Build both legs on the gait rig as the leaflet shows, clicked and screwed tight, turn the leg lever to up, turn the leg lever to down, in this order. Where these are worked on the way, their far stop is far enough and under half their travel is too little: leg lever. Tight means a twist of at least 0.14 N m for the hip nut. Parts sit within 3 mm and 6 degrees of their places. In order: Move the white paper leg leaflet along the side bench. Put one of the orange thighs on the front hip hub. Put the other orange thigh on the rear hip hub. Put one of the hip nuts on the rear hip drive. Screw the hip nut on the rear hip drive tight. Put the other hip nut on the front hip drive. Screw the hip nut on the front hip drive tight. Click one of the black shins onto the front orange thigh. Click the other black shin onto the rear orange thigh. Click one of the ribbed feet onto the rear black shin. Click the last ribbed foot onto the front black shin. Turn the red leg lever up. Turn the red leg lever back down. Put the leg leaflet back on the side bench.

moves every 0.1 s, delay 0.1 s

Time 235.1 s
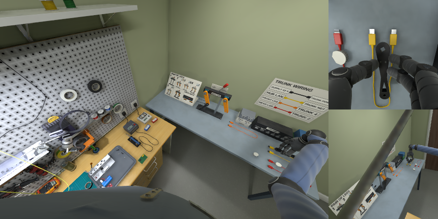C546 R745724348502600504562496578018t500479676i515520678m485519678e640654270

R471496516507517498500t500525488i500480492m500481492
R465493520508517497500t500528486i500477490m500478491
R460491523509518497500t500529486i500476490
R457487525509518497500
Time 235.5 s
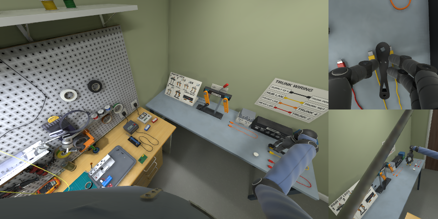C546 R731722357508599515581485557017t500480676i515520677m485519677e621667270

R455483526509517497500m500478491
R454480525509516497500
R454477525510516497500
R455474525511516497500
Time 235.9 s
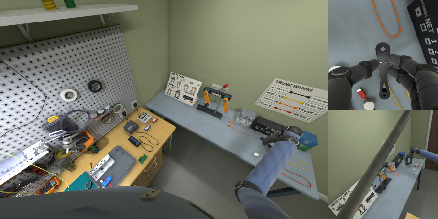C546 R713714367517595525591475533017t500480676i515520677m485519677e604675268

R456473524511515497500
R457471524511515497500
R458470523512515497500
R459469521513515497500
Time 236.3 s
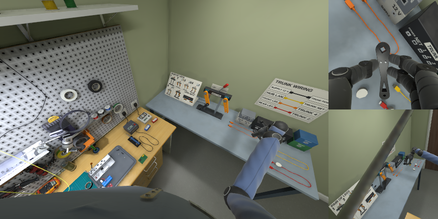C546 R696703377528589535595468507017t500480676i515520677m485519677e593681262

R461469521513514497500
R463470520514513497500
R465471519514513497500e505505479
R466473518515513497500e510503479
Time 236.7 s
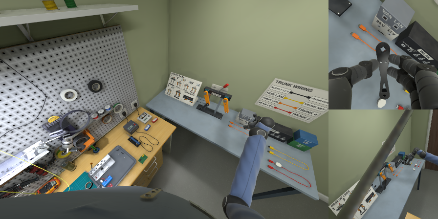C546 R683692385538582544593466484017t500480676i515520677m485519677e592684255

R468475518515512498500e511501483
R470478518516511498500e505501490
R471482518516511498500e501501494
R471487518517510499500e491503499
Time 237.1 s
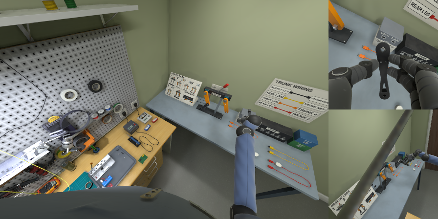C546 R670682393549570553587469461017t500480676i515520677m485519677e598684247

R472489518517510499500e480505503
R475494517517509500500e470507505
R475499517518508500500e463507504
R477505517518508500500e462508501
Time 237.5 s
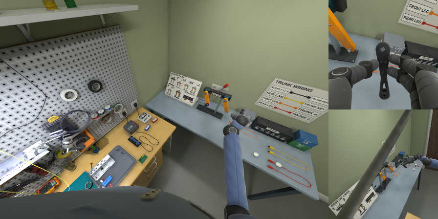C546 R660679401556556561580482443017t500480676i515520677m485519677e592686247

R478510518519507500500e463507500
R479516518519506501500e466506497
R480521519519505502500e469504496
R482525519520504503500e474503497
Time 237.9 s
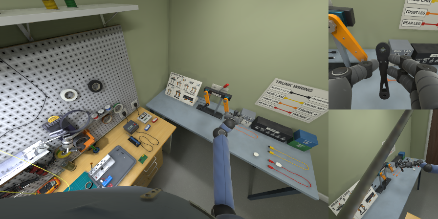C546 R651685410562539568573503432017t500480676i515520677m485519677e573689247

R483529519520503503500e479502497
R484533518519501503500
R486535518519500504500
R488536518520499505500
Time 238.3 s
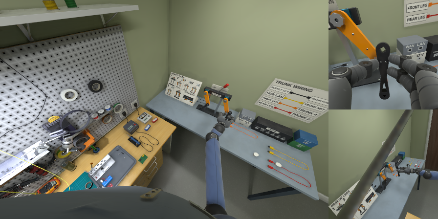C546 R645696417563525574570523432017t500480676i515520677m485519677e567689247

R490534517520498505500
R492530515518497505500
R495525512516496506500
R498516508514496505500
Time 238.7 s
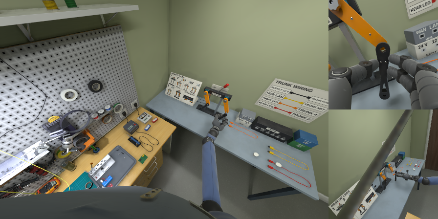C546 R642710424560509579569545443017t500480676i515520677m485519677e562689249

R500509505511497504500e508499505
R500503502507497503500t500526487i500478491m500480492e508499503
R499500501t500521491i500482493m500484494
Ri500483494m500485495
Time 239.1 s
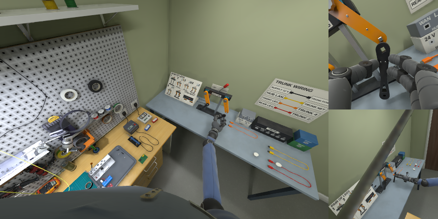C546 R642713426557501582568557453018t500479676i515520677m485519677e564689251

hold
Rt500521491
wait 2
R500499500
hold
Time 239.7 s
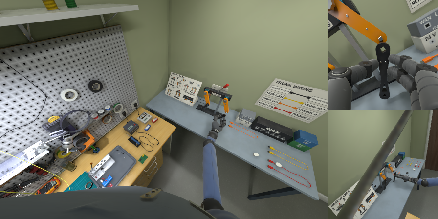C546 R642714426556501583568557453018t500479676i515520678m485519678e564688251

R500498499
hold
hold
R500493500
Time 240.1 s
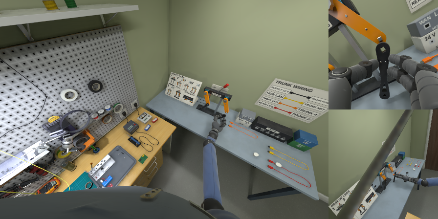C546 R642714426556501583568557453018t500479676i515520678m485519678e564688251

R502489501
R503487502
R503489502
R503491502
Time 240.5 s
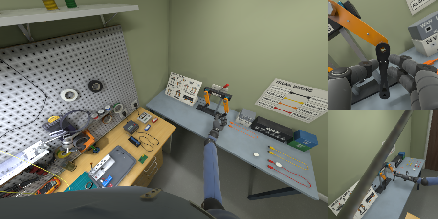C546 R643710427556501583568556453018t500479676i515520678m485519678e565688252

R503494503
R503496504
R503497505
R503499506
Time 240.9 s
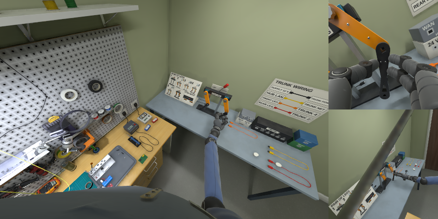C546 R645708429556501583568557453018t500479676i515520678m485519678e566688253

R502500506
R502500505
R502498504
R503498504t500522491i500481493m500483493
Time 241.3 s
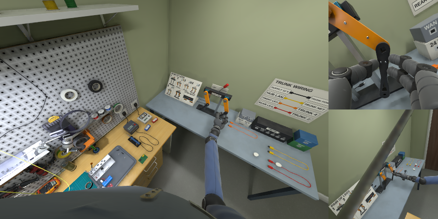C546 R646709431556501583568557453018t500479676i515520678m485519678e567687256

R503498504t500520492i500482494m500484494
Ri500483493
Rt500522491i500482493m500483494
Rt500525489i500479492m500481492
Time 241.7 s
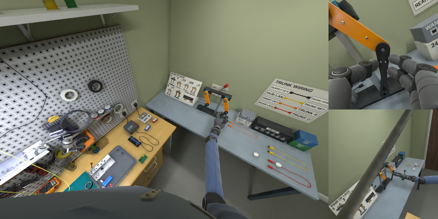C546 R647709432556501583568557453018t500479676i515520677m485519678e567687258

Rt500528487i500477491m500478491
Rt500523490i500482493m500483493
Rt500508497i500494498m500494498
Rt500499500i500501500m500501500
R500496499500501499500t500498500i500502500m500502500
R501493499499501498500t500497500i500503500m500503500e506500500
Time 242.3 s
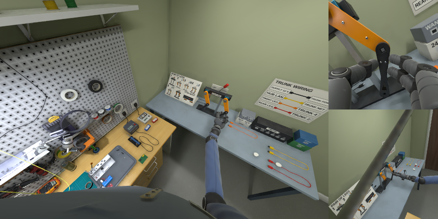C546 R647709432557501582568556453021t500478676i515521678m485521678e567687258

R502490498498500496500t500496500i500504500m500504500
R504488497498500495500t500491500i500508500m500509500
R503488496498500495500i500508500
R503488497498500496500t500495500i500505500m500505500
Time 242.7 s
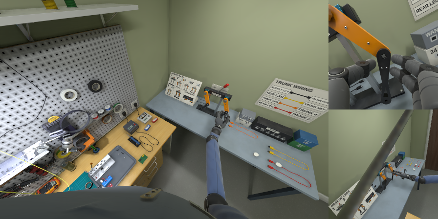C546 R649705431557500582570551451033t500471676i515527678m485527678e570687256

hold
Ri500499500
hold
hold
R499498499t500503500i500497500m500496500
